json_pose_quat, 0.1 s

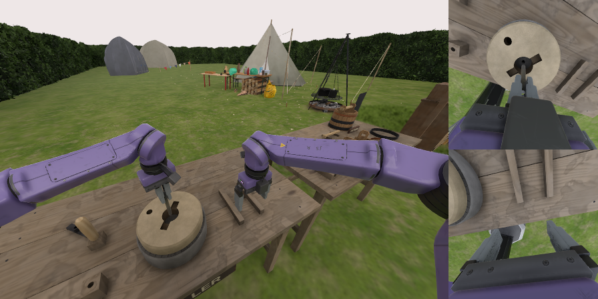R 478 -109 194, 1 0 -100, 43 -90 0, 94. L 483 181 216, 0 0 -100, 64 -76 0, 11. Base. Camera 140 -3 613, 85 -3 -53, -4 -100 0
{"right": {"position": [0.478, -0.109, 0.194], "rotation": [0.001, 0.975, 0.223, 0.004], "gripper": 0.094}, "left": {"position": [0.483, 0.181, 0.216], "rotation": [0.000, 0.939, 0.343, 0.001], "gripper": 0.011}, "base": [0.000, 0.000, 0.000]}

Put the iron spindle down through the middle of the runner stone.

{"left": {"position": [0.483, 0.182, 0.190], "rotation": [0.002, 0.939, 0.344, 0.001], "gripper": 0.000}}
